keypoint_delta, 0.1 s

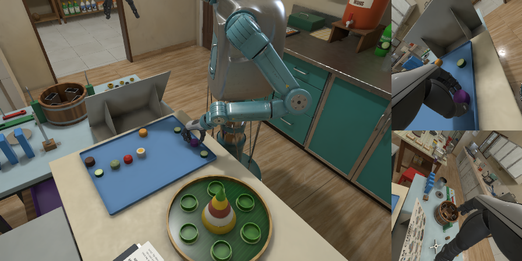R -296 335 1103, 0 100 0, -100 0 -3, 96, tips 15 -12 123, 21 106 124, 4 106 125. L -8 783 846, -1 100 1, 91 2 -42, 32, tips 15 -24 124, 21 -70 125, 4 -71 125. Base. Camera 813, 0 65 76, 100 0 0

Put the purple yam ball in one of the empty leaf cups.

L500498499485500508515501494t500492499i500505499m500503499
